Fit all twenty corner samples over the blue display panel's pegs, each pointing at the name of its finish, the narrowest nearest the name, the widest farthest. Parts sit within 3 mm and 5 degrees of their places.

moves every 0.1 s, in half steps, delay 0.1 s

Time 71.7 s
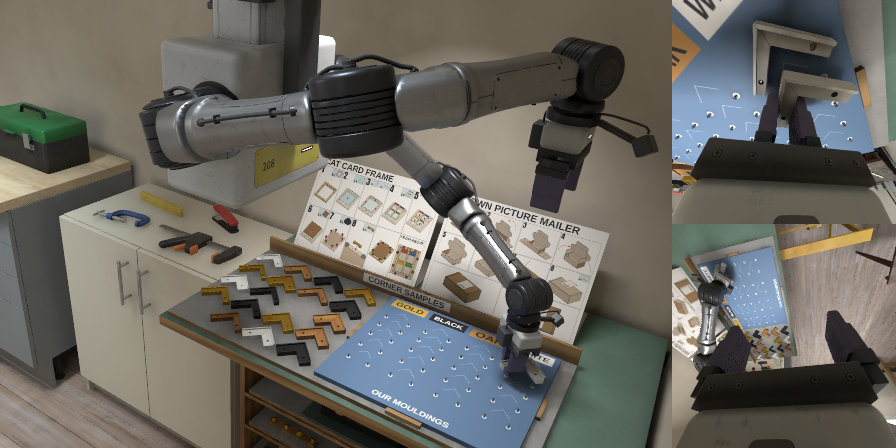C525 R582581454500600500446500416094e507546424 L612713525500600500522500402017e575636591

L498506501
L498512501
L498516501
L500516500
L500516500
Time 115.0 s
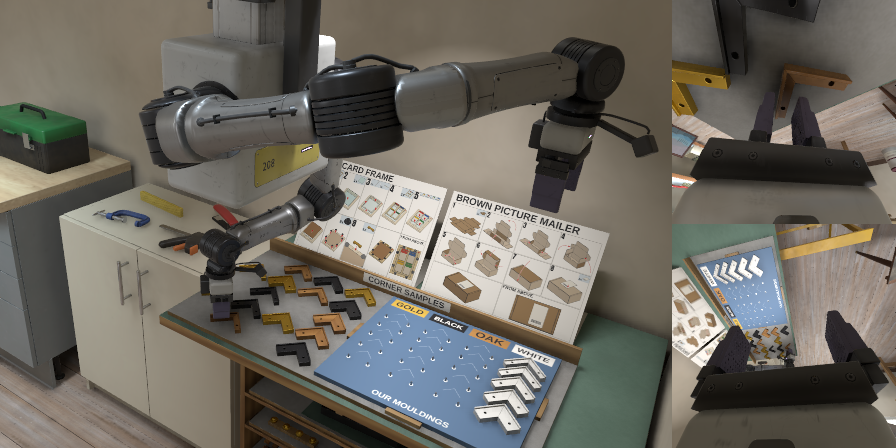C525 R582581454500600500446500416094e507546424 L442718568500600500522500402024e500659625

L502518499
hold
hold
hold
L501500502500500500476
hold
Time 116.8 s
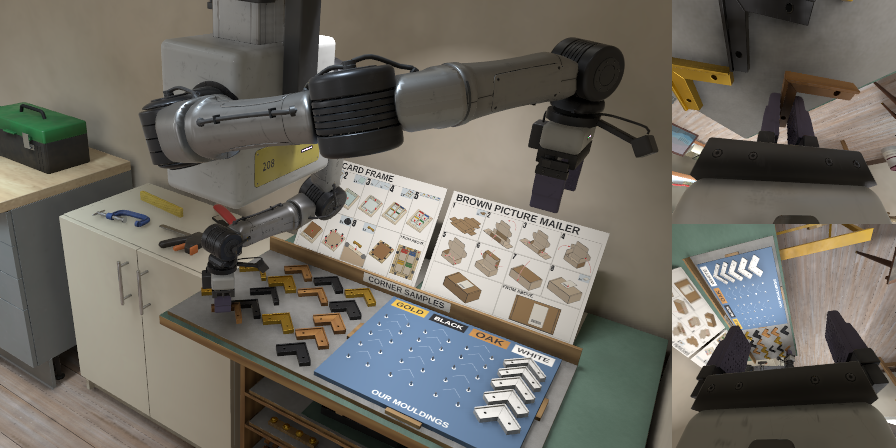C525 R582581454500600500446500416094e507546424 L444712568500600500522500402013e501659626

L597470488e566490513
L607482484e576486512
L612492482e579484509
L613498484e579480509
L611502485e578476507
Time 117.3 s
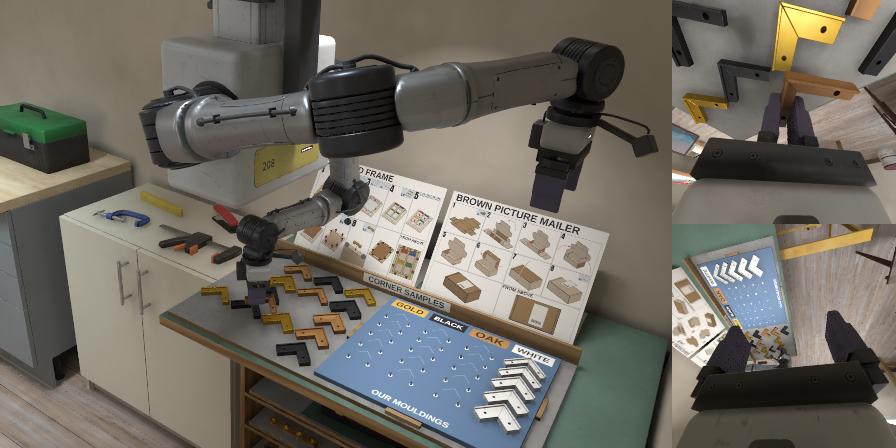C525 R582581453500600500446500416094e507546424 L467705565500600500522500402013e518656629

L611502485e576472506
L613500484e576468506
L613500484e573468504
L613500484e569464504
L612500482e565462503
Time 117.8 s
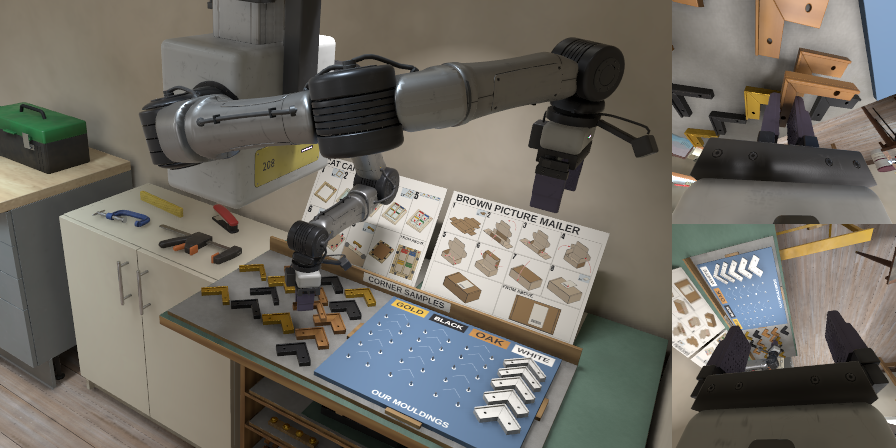C525 R582581454500600500446500416094e507546424 L496705561500600500522500402013e538648631

L611500485e560460503
L611502485e558462501
L611500485e553462501
L613500484e548464498
L611500485e543464496
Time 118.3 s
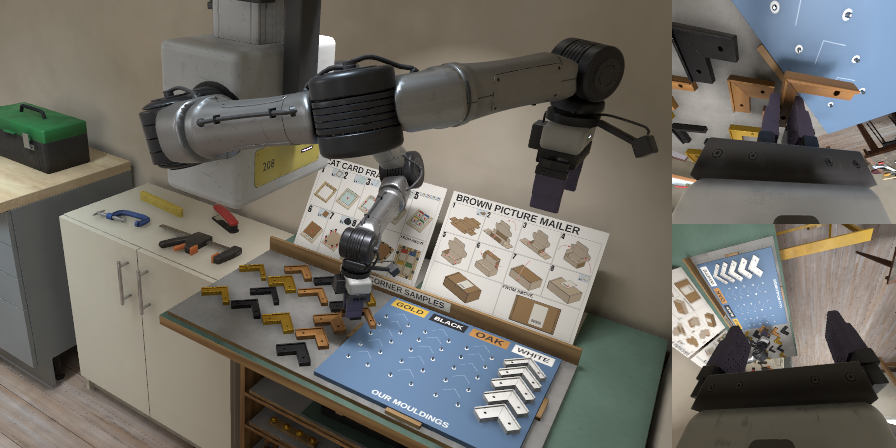C525 R582581454500600500446500416094e507546424 L525705558500600500522500402013e553639632

L611500485e540466495
L611500483
L613500484
L611500485
L611500485
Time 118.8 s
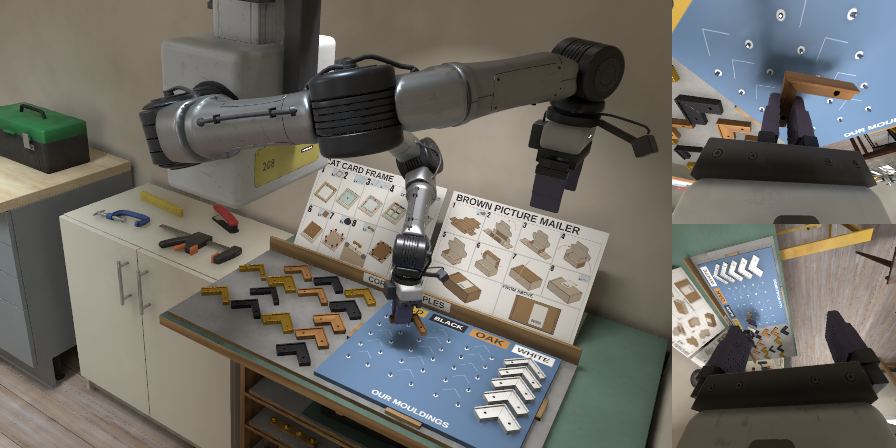C525 R582581454500600500446500416094e507546424 L554705554500600500522500402013e563631630

L611504485
L611508483
L603514486e525494468
L593518487e522498465
L571522490e515504469
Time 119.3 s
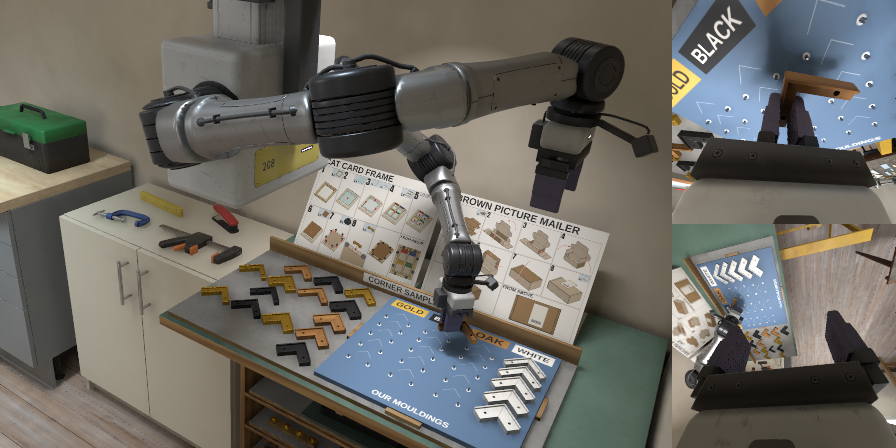C525 R582581454500600500446500416094e507546424 L582707550500600500522500402013e570628624

L548524492
L525520498
L510512499
hold
L500502500
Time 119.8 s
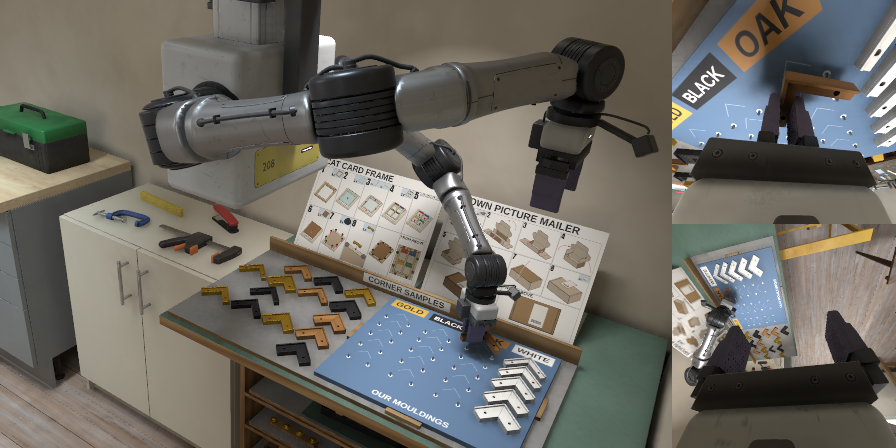C525 R582581454500600500446500416094e507546424 L594712549500600500521500402013e572629619

hold
hold
L500506500
L500512500
L500516500502498499500
L500516500
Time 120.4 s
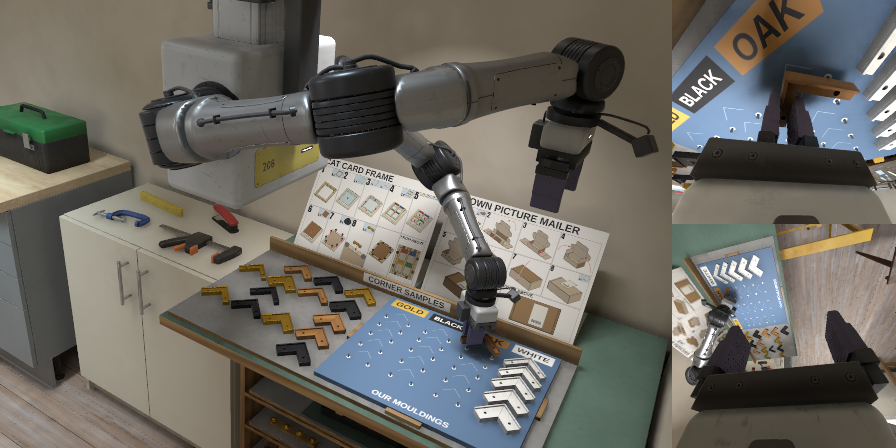C525 R582581454500600500446500416094e507546424 L594714549500600500522500402013e572630618

L500516500
L500516500
L500516500
L500512500
L500506500
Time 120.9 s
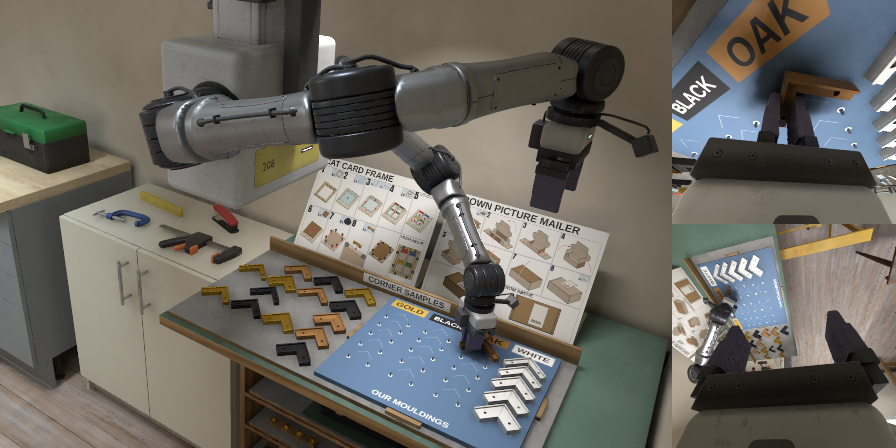C525 R582581454500600500446500416094e507546424 L594718549500600501522501403013e571632616

L500502500
hold
hold
L500502500500500500510
L500502500500500500504
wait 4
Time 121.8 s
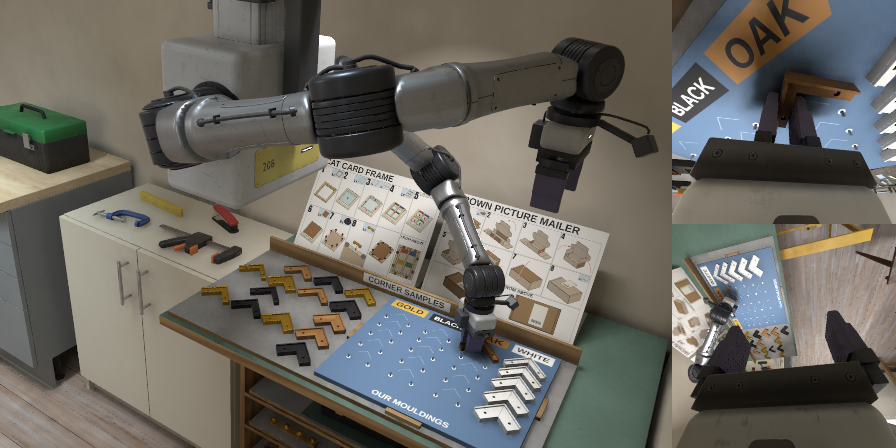C525 R582581454500600500446500416094e507546424 L594718549500600500522500403017e571632616

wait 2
L500482500
L498466501
L497454503
L486454509
L464458519
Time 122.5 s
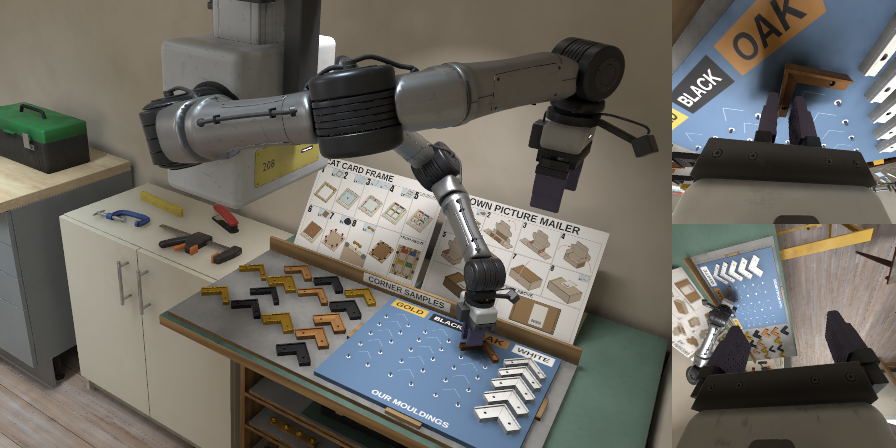C525 R582581454500600500446500416094e507546424 L594713549500600501522500403017e572630618

L442468535501500502511
L421482546e485476554
L410494552e478478554
L406500552e474482553
L404502552e473486550
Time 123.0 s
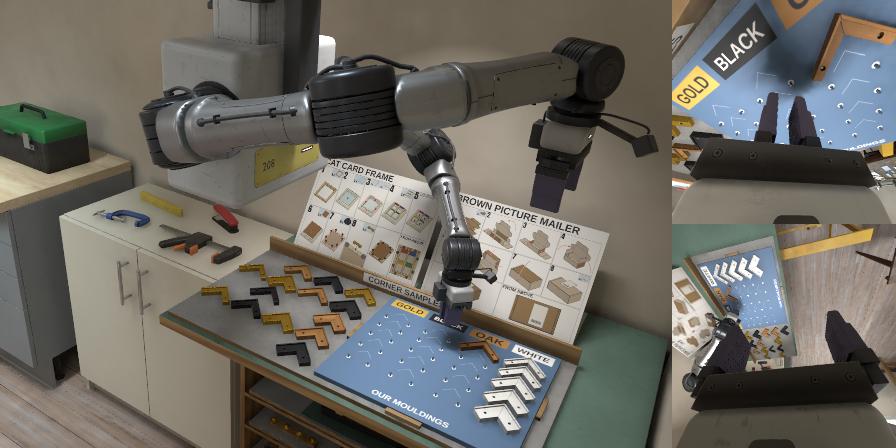C525 R582581454500600500446500416094e507546424 L578706558500600501522501403017e569624630

L404500554500498500500
L406500553
L406500553
L406502552
L408500553
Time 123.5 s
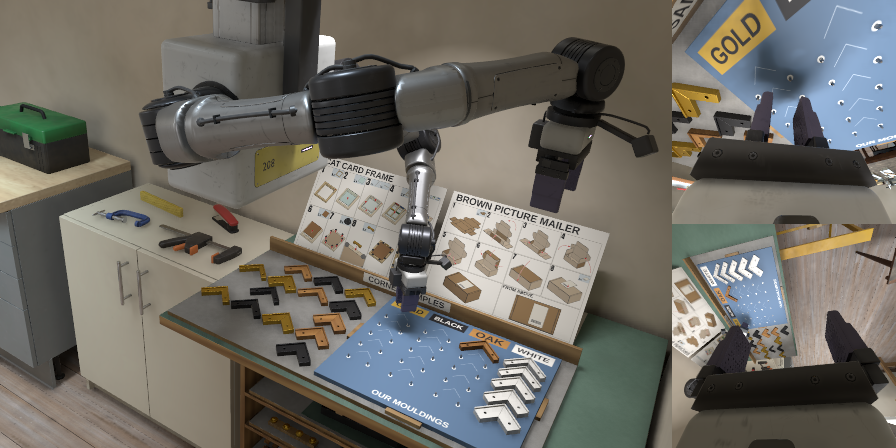C525 R582581454500600500446500416094e507546424 L553706571500600501523500403028e561621642

L406500553
L406500553500498500500e474490530
L406502553
L406500553
L406500553
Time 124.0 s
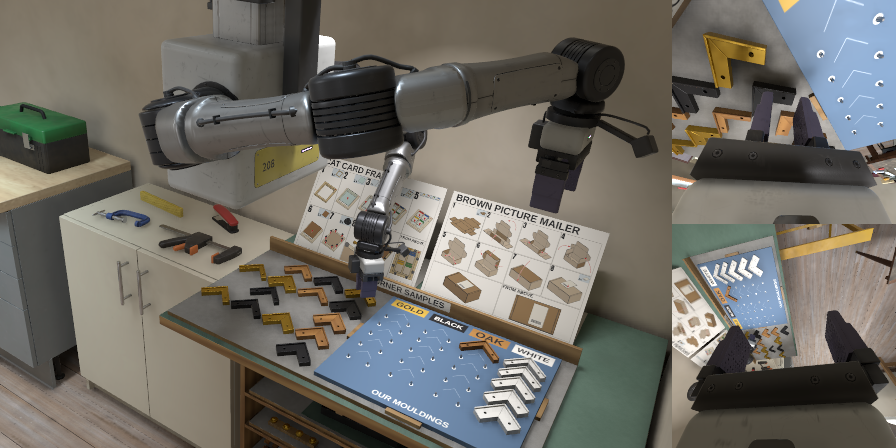C525 R582581453500600500446500416094e507546424 L529706585501600500524500403028e553618651

L406506553
L408510553
L411518550
L420524544498498501500e467514509
L439528532
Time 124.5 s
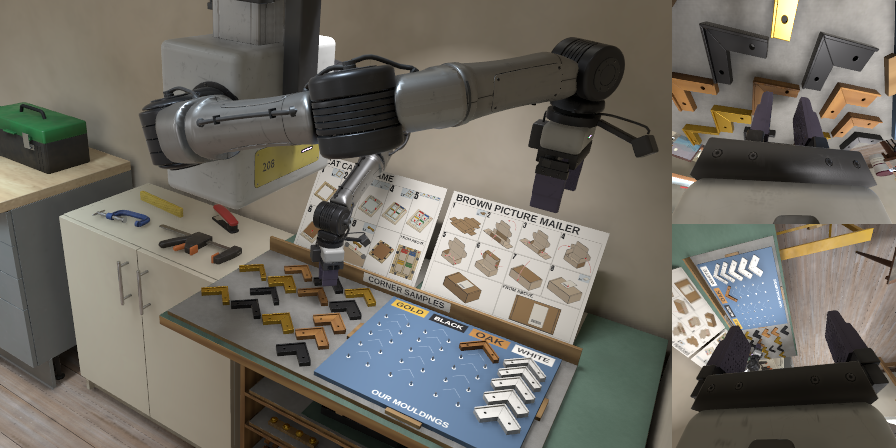C525 R582581454500600500446500416094e507546424 L505708598500600500524500403028e543619657

L459526523
L479520512
L492514507
hold
L502504499
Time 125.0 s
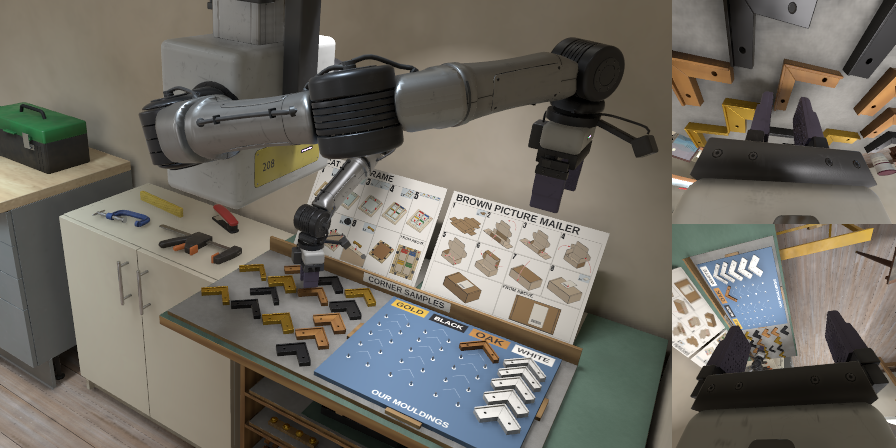C525 R582581454500600500446500416094e507546424 L495713603500600499525499403028e538622657

hold
hold
hold
L497508499500504500500
L495520498500506500500
L497528497
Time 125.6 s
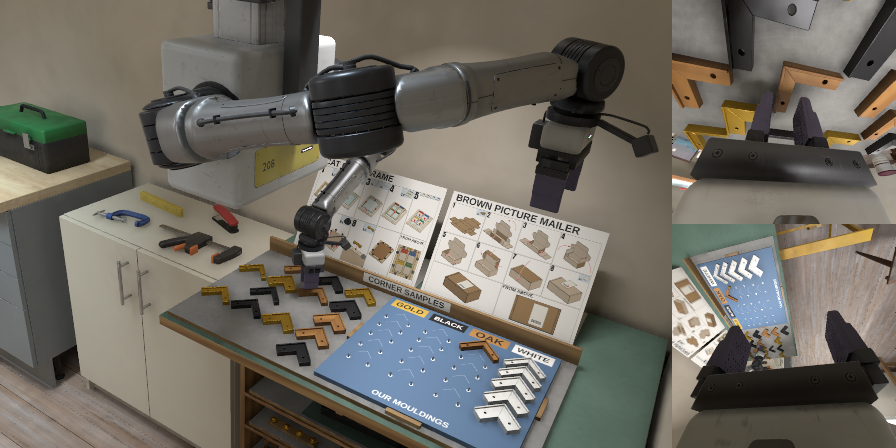C525 R582581454500600500446500416094e507546424 L495714603500600500524500403028e538623657

L499530498
L500524500
L498518501
hold
hold
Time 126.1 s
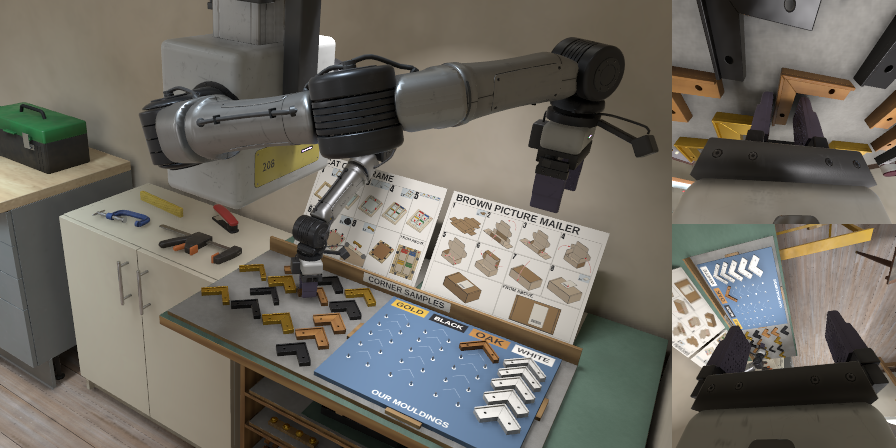C525 R582581453500600500446500416094e507546424 L494721603500600499522499403028e536627655

hold
L500500500500502500472
hold
hold
hold
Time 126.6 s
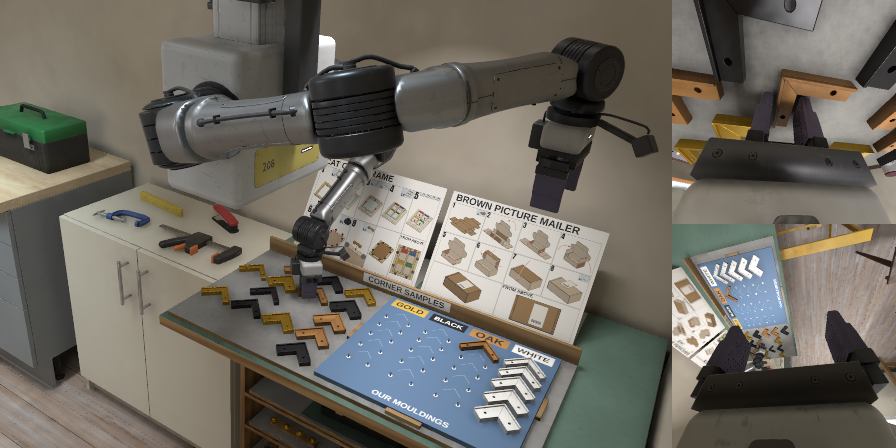C525 R582581454500600500446500416094e507546424 L494721603500600500522499402025e536627655

hold
hold
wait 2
L500484500
L502466499
L506452498
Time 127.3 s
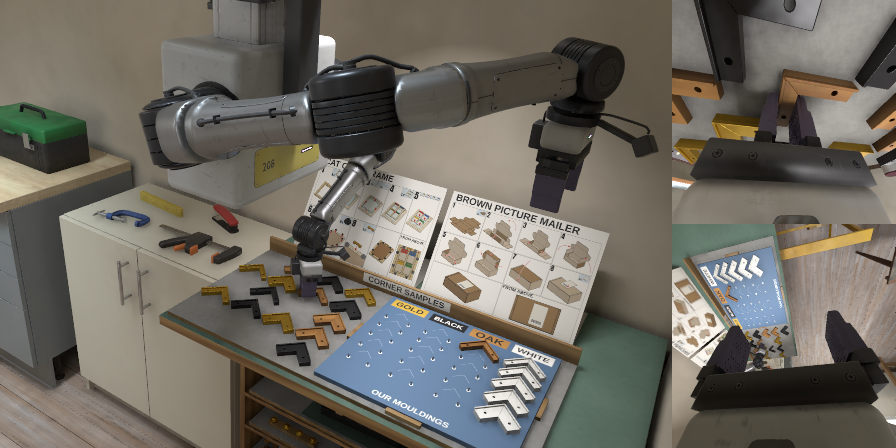C525 R582581453500600500446500416094e507546424 L494720603500600499522499402017e536627655

L514448491
L534450476
L557458461e537482491
L575470449
L585484441
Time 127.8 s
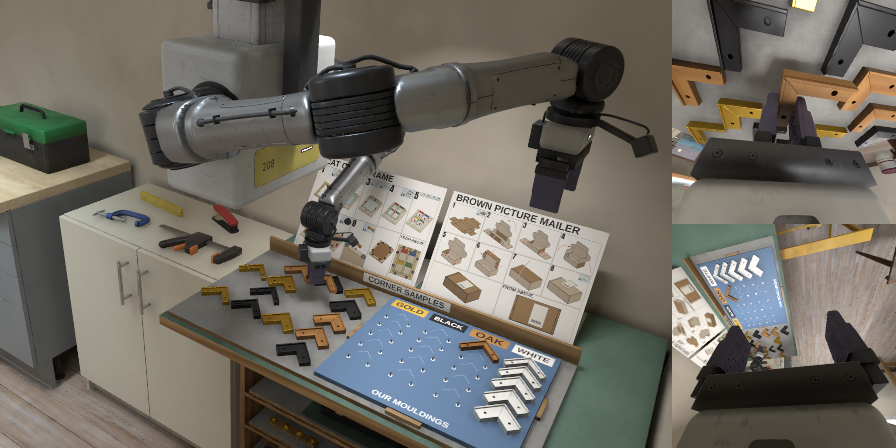C525 R582581454500600500446500416094e507546424 L501708598500600500522500402017e541620657

L589492440
L591498439
L589500438
L589500438e536512464
L589500438e538512462
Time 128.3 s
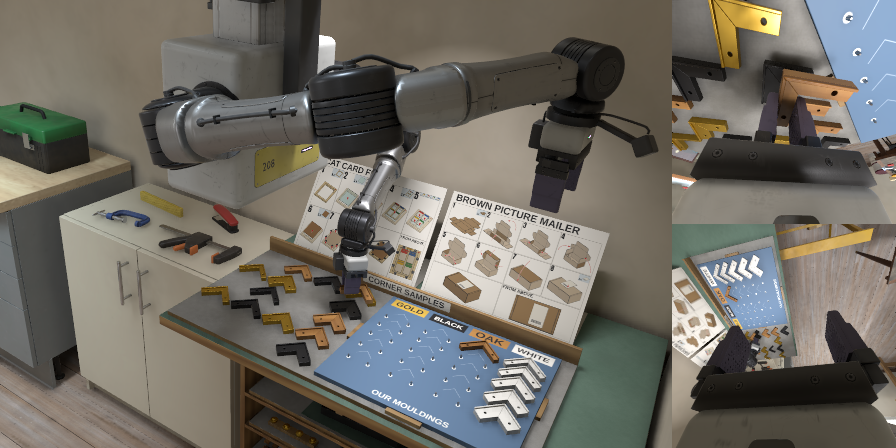C525 R582581454500600500446500416094e507546424 L524706583500600500522500402017e551621651

L591500439e535512460
L589500440e532512459
L589500438
L589500438
L590500437
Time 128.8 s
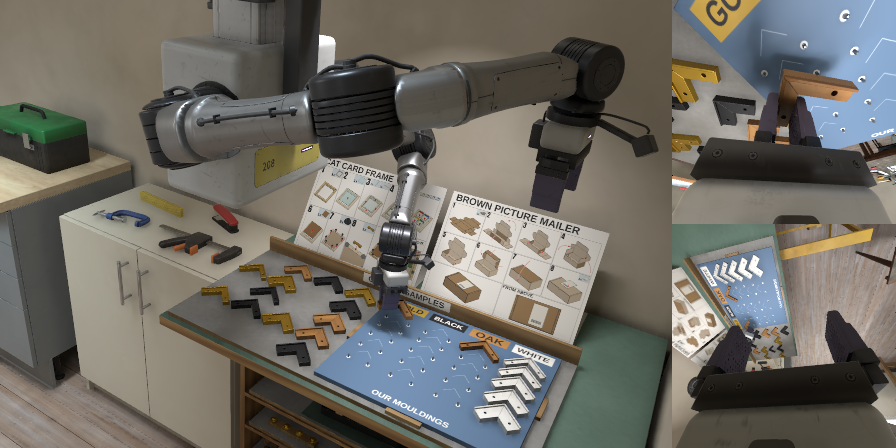C525 R582581454500600500446500416094e507546424 L547706568500600500522500402017e560624640

L589500440
L589500440
L589502440
L589506440e530514439
L582514444e527514438
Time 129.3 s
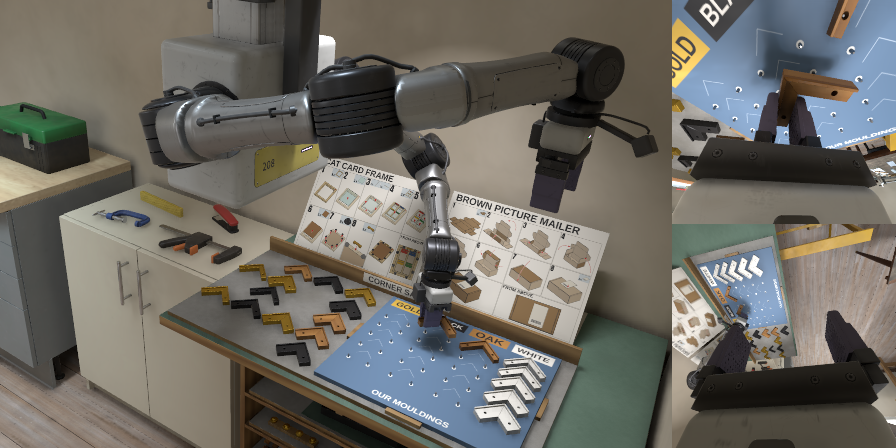C525 R582581454500600500446500416094e507546424 L570706552500600500522500402017e567629628

L573518449e522514440
L555522462
L540522474
L521518487
L508510493
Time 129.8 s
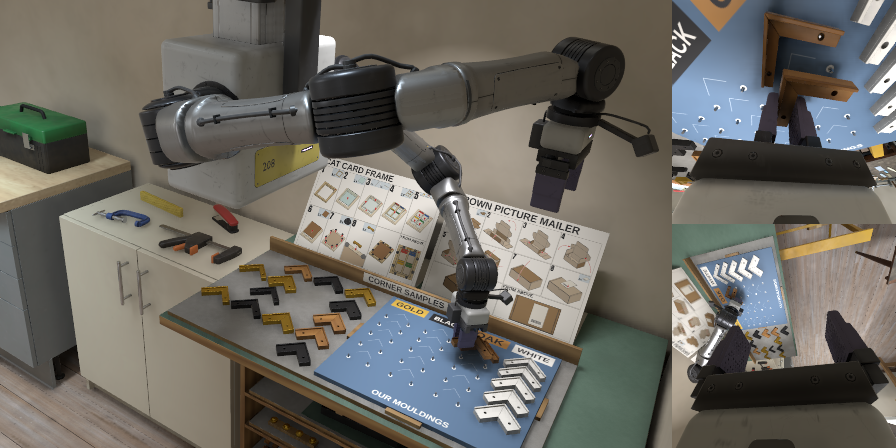C525 R582581453500600500446500416094e507546424 L587711541500600500522500402017e572632614

L502506499
hold
hold
hold
L500506500
L500512500
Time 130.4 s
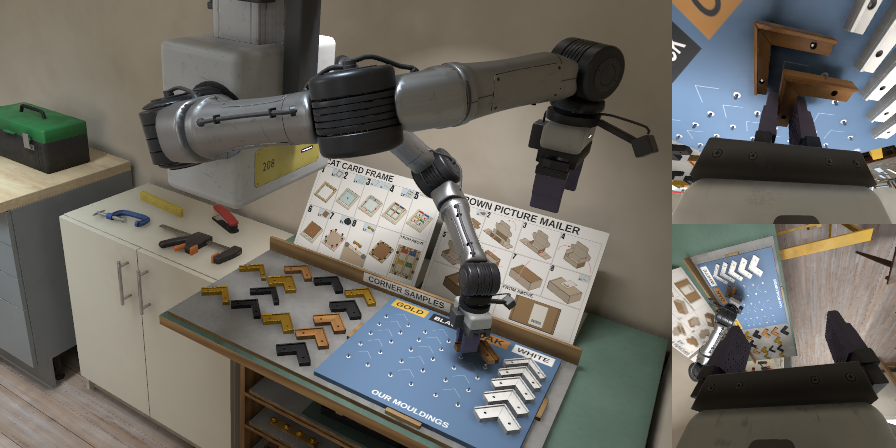C525 R582581454500600500446500416094e507546424 L589712540500600499522499402017e572633613

L500516500
L500516500
L500516500
L498514501502498499500
L498514501
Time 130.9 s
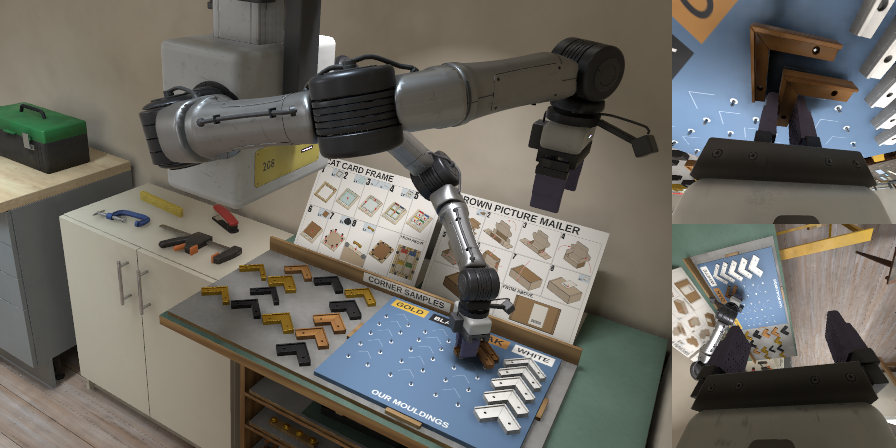C525 R582581454500600500446500416094e507546424 L589716540500600499522499402017e571635612

L500512500
L500508500
hold
hold
L500502500500500500510
L500502500500500500504
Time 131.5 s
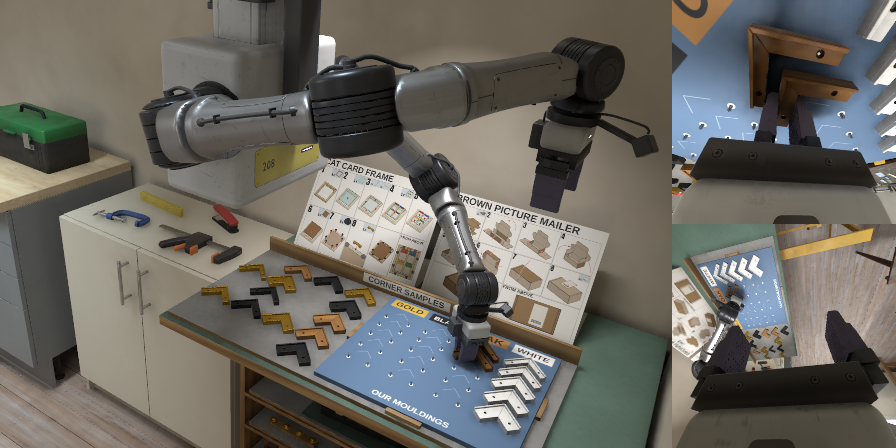C525 R582581454500600500446500416094e507546424 L588718540500600500522500403017e570636611

hold
hold
hold
hold
hold
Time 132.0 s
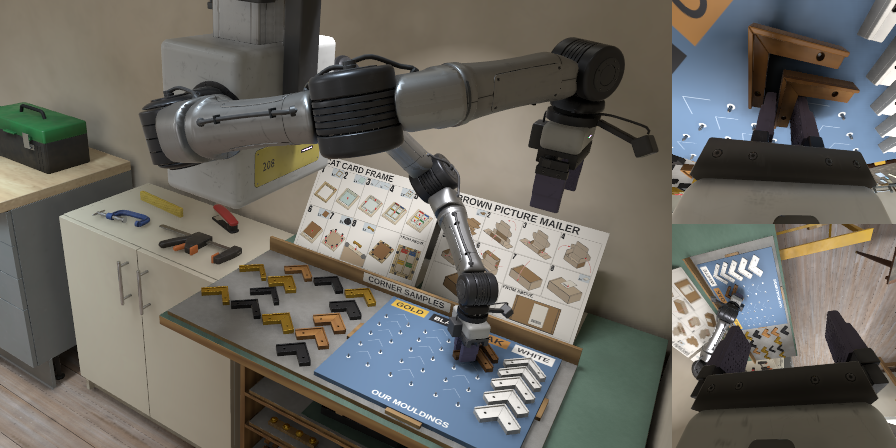C525 R582581453500600500446500416094e507546424 L588718540500600500522500403021e570636611

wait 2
L500482500
L500464500
L498452505
L487452513
L467458528
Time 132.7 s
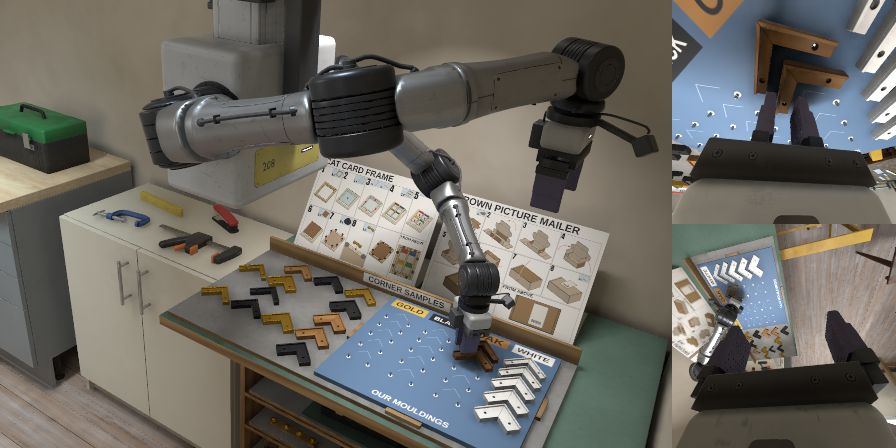C525 R582581453500600500446500416094e507546424 L588711540501600500522500403021e571633613

L447468548501500502511
L429482565e487472566
L421492572
L417500573
L415502574
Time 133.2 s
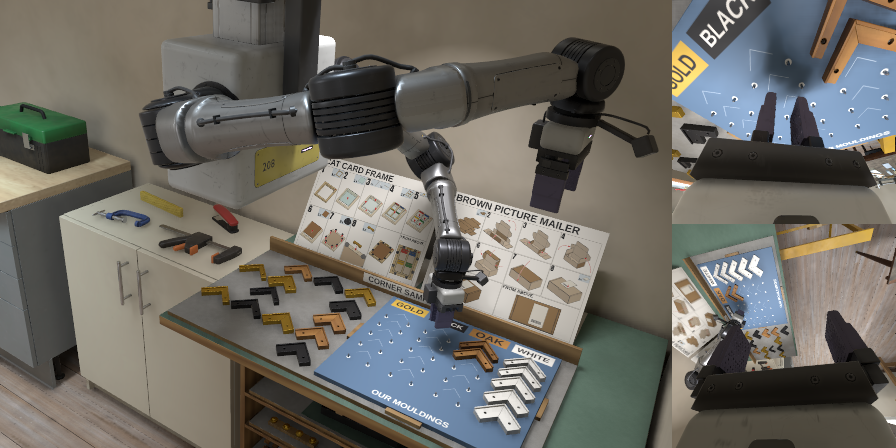C525 R582581454500600500446500416094e507546424 L572705554500600500522500403024e568627627

L416502575
L418500575
L418500575500502500500
L416500575e475466549
L416500575e475466545
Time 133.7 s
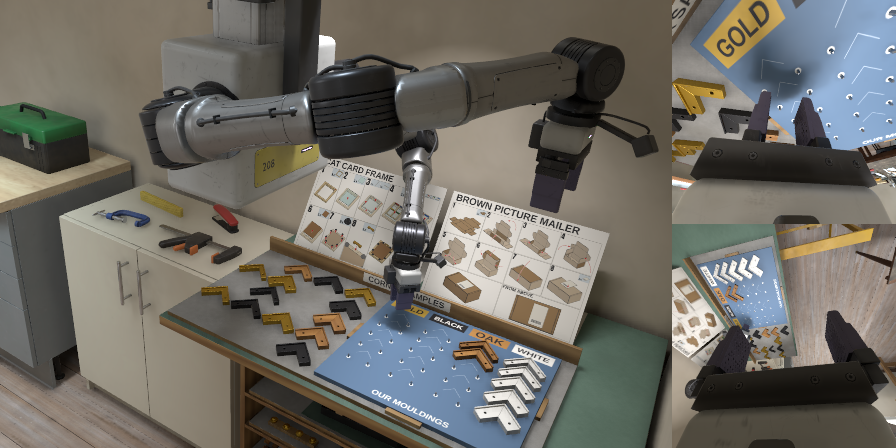C525 R582581453500600500446500416094e507546424 L550705573500600500522500402032e560621643

L417500573e474470541
L417500573e473472539
L416500575e474472534
L418500575
L417500573
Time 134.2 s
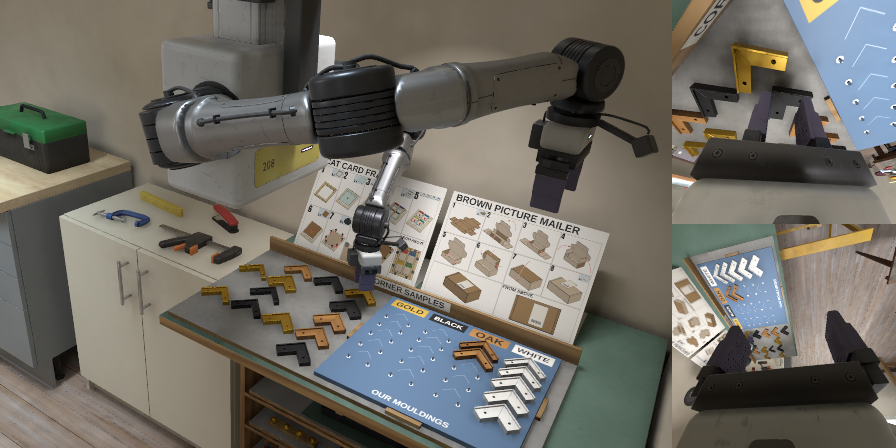C525 R582581454500600500446500416094e507546424 L528705593500600500521500402032e553612654

L416502575
L416500575
L418500575
L417502573
L418506575
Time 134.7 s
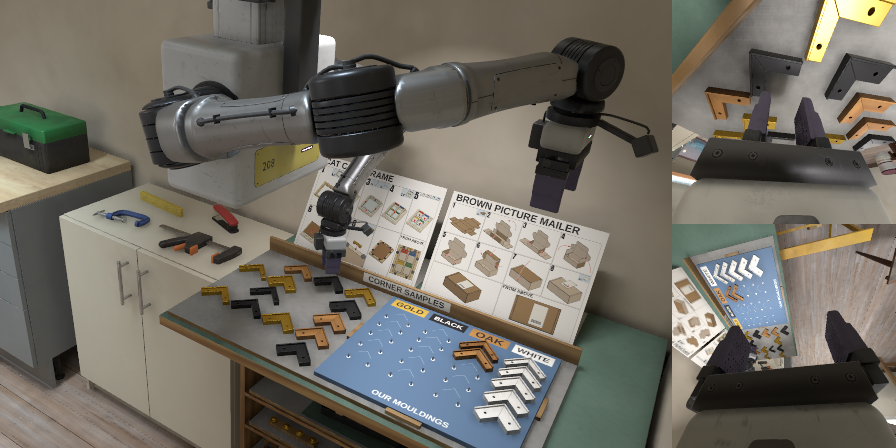C525 R582581454500600500446500416094e507546424 L507705612500600500521500402032e546607661

L417510573
L422518569e471514508
L429526563
L449528547
L463526534
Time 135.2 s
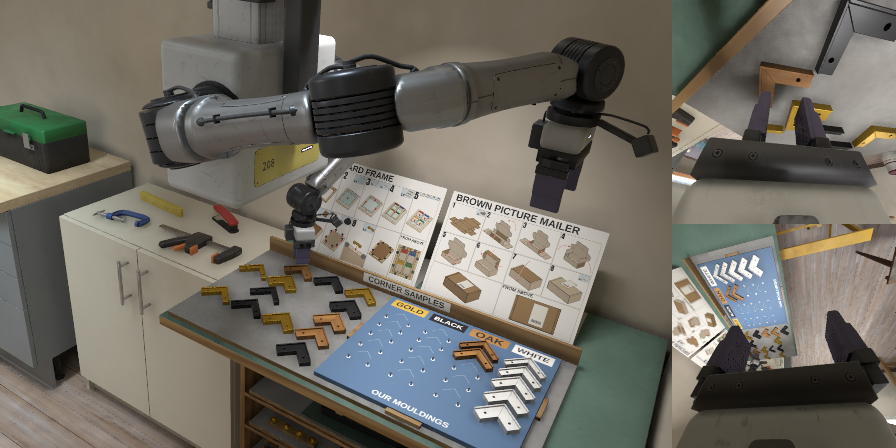C525 R582581453500600500446500416094e507546424 L487710629500600500521500402032e538609664

L481522517
L492516507
hold
hold
hold
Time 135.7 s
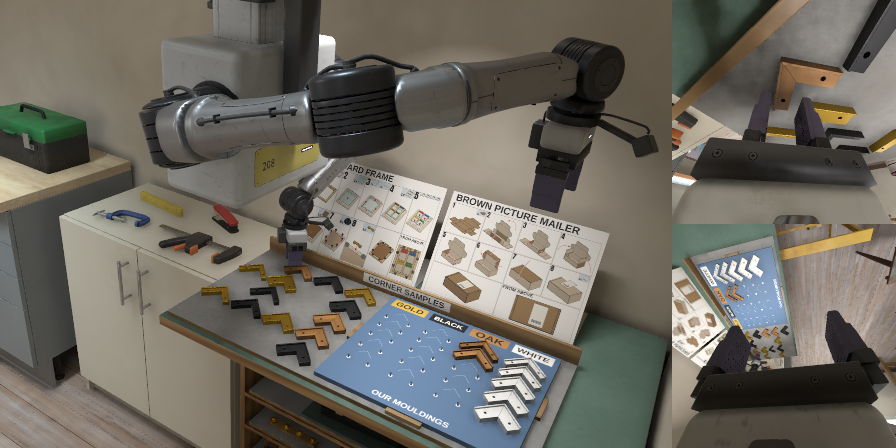C525 R582581454500600500446500416094e507546424 L483714632500600500521500402032e534612664

L500512500
L501522502
L501530502
L501530502
L501526502
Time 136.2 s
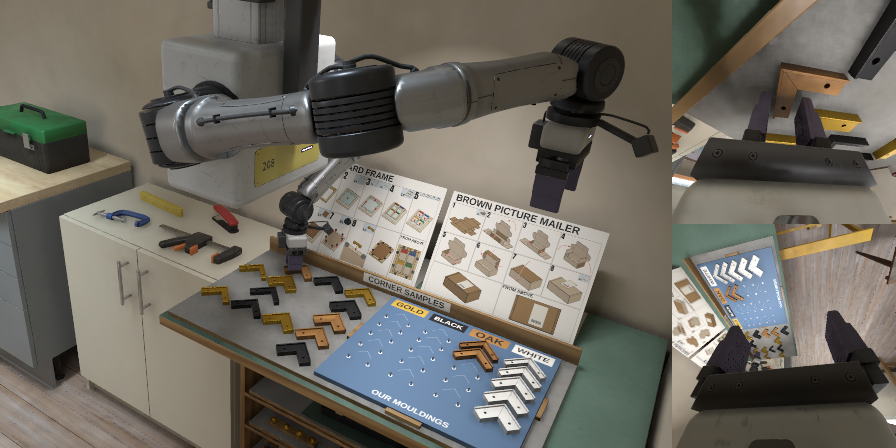C525 R582581454500600500446500416094e507546424 L483718633500600500521500402032e533614663

L500518500
hold
L502502499
hold
L500500500500500500468
hold
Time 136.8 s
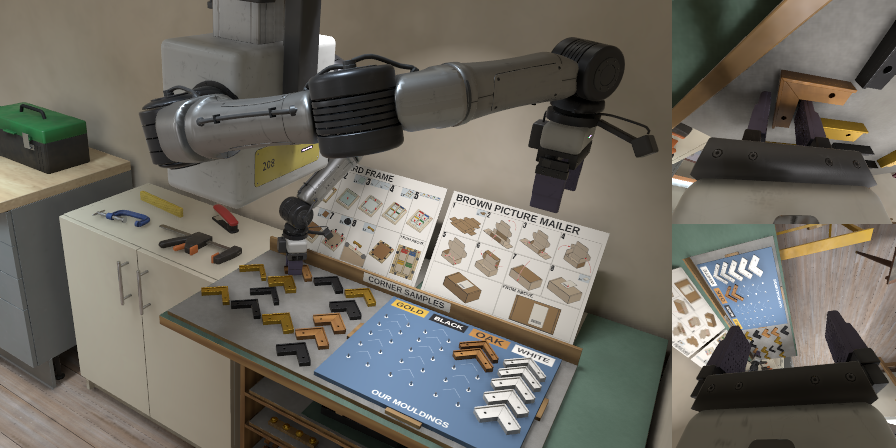C525 R582581454500600500446500416094e507546424 L483721633500600500521500402032e532617663

L500500500
hold
hold
hold
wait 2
L500482500
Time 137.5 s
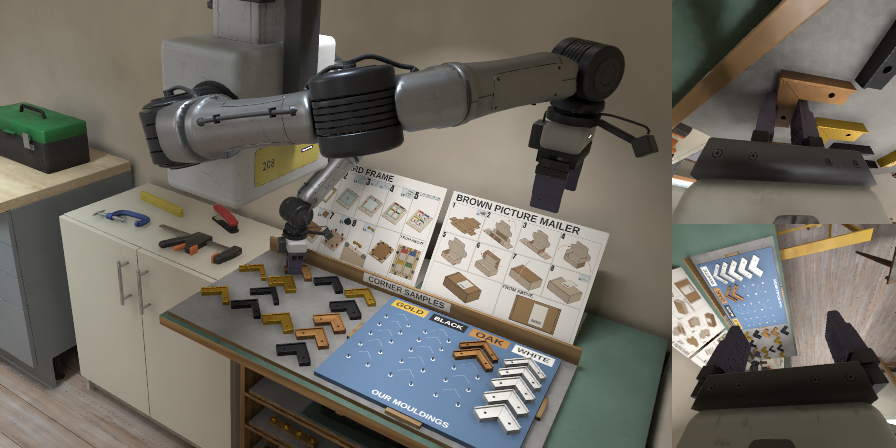C525 R582581454500600500446500416094e507546424 L483721633500600500521500402021e532617663

L500464500
L505450496
L511448488
L529450469
L550456449
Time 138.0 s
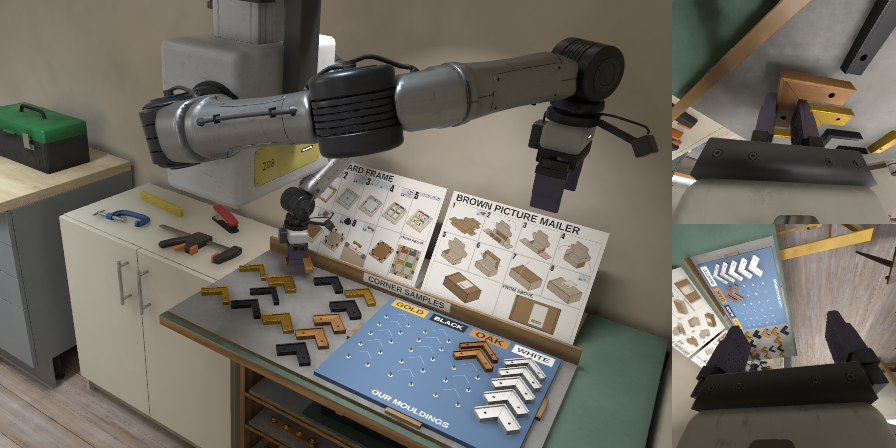C525 R582581454500600500446500416094e507546424 L484712632500600500522500402021e535611664

L566470428e538486489
L574482420e537498483
L577492416e532506483
L578498418e527514480
L579500418
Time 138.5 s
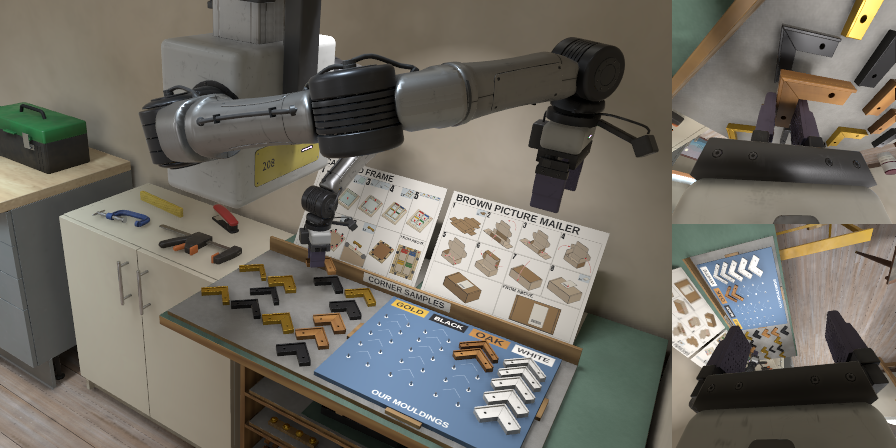C525 R582581453500600500446500416094e507546424 L501705614500600500521500402021e544608662

L579500416
L579500416
L577500416
L579500416
L579500418
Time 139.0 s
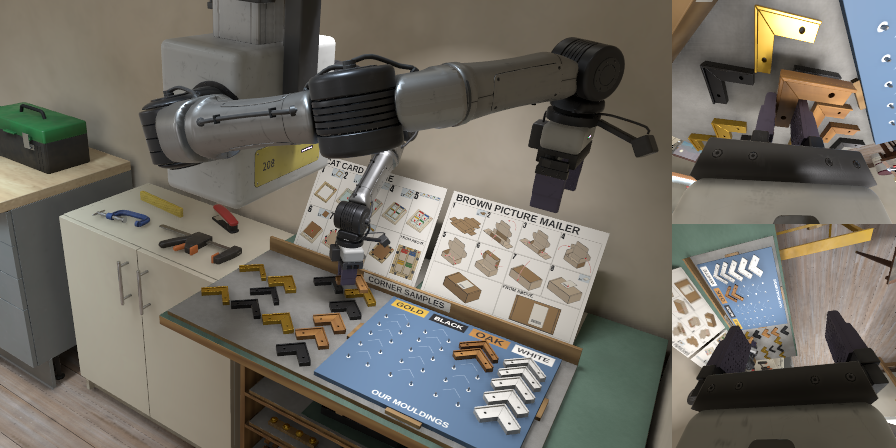C525 R582581454500600500446500416094e507546424 L521705593500600500521500402021e550614655

L579500418e533532455
L579502418
L577500416
L575500417
L579500416
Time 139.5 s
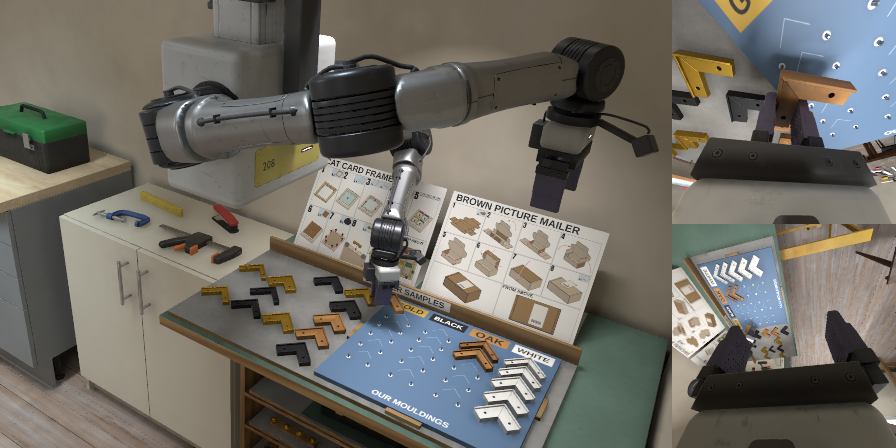C525 R582581454500600500446500416094e507546424 L542705572500600500521500402021e558623644

L579500418e534528438
L579500418
L579500418
L577504416
L575508417
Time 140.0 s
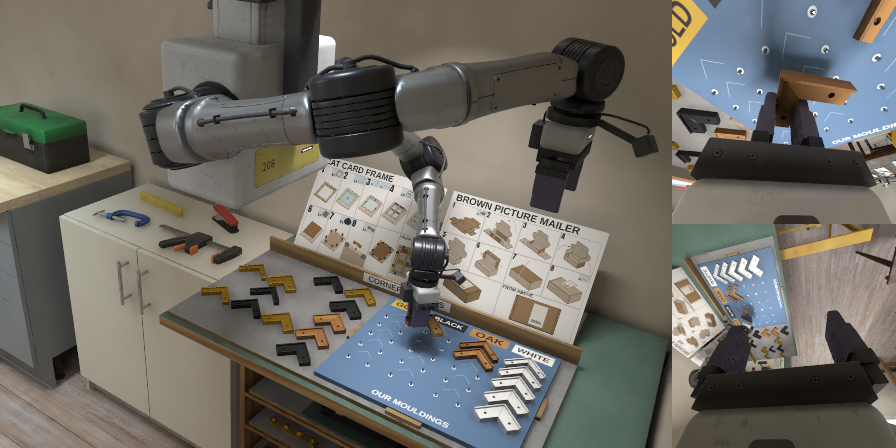C525 R582581454500600500446500416094e507546424 L563705551500600500521500402021e565631627

L573514422
L567520430e520514428
L550522449
L534522465
L517518481
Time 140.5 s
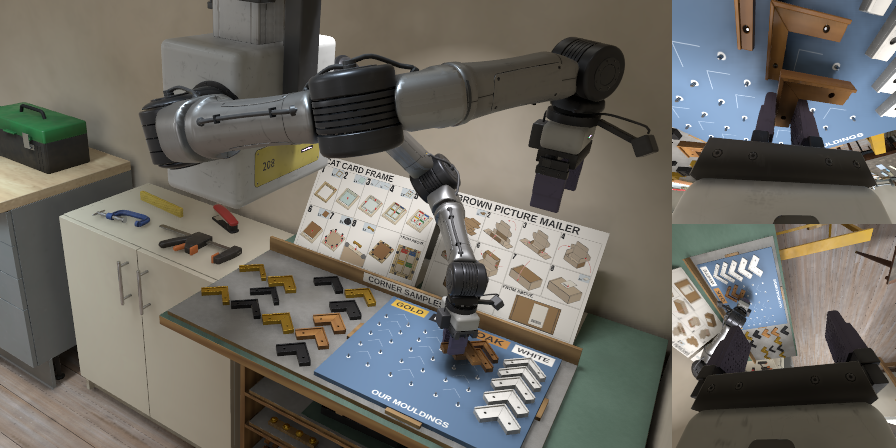C525 R582581453500600500446500416094e507546424 L580709532500600500521500402021e571636609

L506512492
L502506499
hold
L500502500
hold
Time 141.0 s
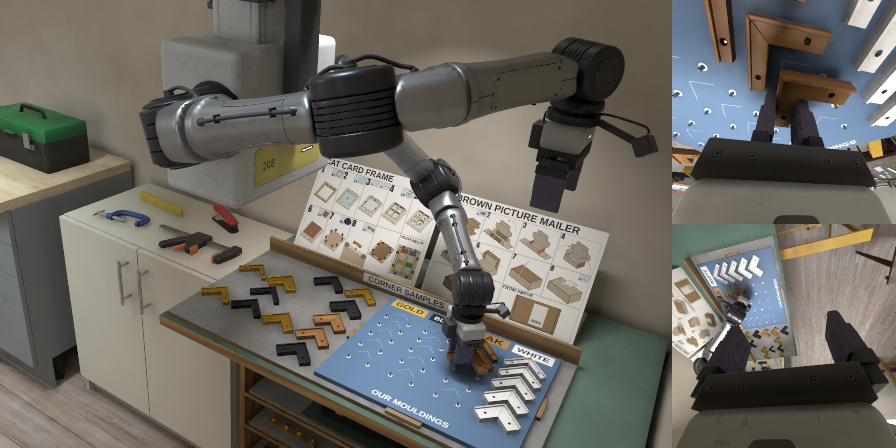C525 R582581454500600500446500416094e507546424 L583712530500600500521500402021e570637605

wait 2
L500506500
L500512500
L500516500
L500514500
L500516500
